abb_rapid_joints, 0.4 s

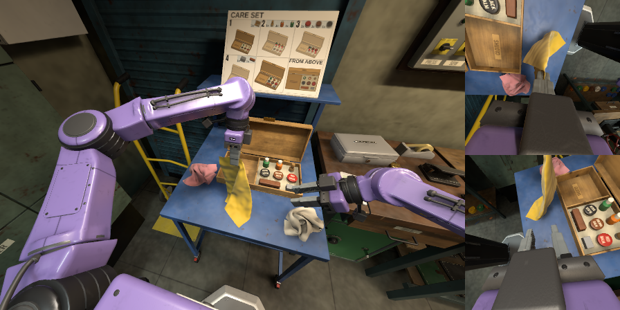R joints 124 67 57 124 -30 -50 -39, 428 -97 995, 6 77 -64, 100 -8 1, 36. L joints 114 33 81 90 -19 -123 11, 481 113 1037, -17 -1 -99, -98 -2 17, 2. Torso joints 692. Base. Camera 129 22 1412, 69 20 -69, 27 -96 0
T_ROB_R: MoveAbsJ [124.1,67.1,57.0,124.5,-29.6,-50.1,-38.5], vmax, fine, tool0;
T_ROB_R: g_MoveTo 35.8;
T_ROB_L: MoveAbsJ [113.9,32.7,81.0,90.0,-18.7,-122.8,11.2], vmax, fine, tool0;
T_ROB_L: g_MoveTo 1.8;
Set_torso [691.5];
Set_base [0.0,0.0,0.0];

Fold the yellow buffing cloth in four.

T_ROB_R: MoveAbsJ [120.8,70.3,59.3,124.0,-25.2,-47.3,-45.1], vmax, fine, tool0;
T_ROB_L: MoveAbsJ [118.9,33.5,83.4,90.2,-15.9,-122.9,13.8], vmax, fine, tool0;
T_ROB_L: g_MoveTo 0.0;
Set_base [0.1,0.0,0.0];
